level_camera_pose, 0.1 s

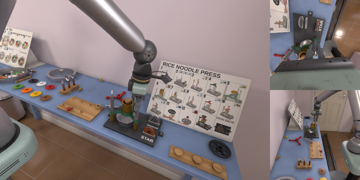R 42 339 436, 0 100 0, -14 0 -99, 15. Base. Camera 490, 5 51 86, 100 -9 0
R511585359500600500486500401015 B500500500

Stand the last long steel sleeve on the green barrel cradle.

R510586359500600500486500401000
